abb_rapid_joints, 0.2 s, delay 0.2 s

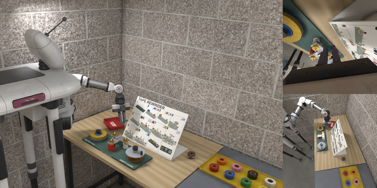R joints -61 109 98 107 54 70 -105, 694 3 135, -11 -32 -94, 93 -36 1, 15. Torso joints 643. Base. Camera -472 -1221 996, 69 63 -36, 68 -73 3
MoveAbsJ [-61.5,109.4,98.5,106.5,53.9,70.3,-105.1], vmax, fine, tool0;
g_MoveTo 14.6;
Set_torso [642.7];
Set_base [0.0,0.0,0.0];

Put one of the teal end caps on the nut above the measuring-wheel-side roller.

MoveAbsJ [-54.7,109.6,96.0,113.7,53.8,72.2,-99.8], vmax, fine, tool0;
g_MoveTo 0.3;
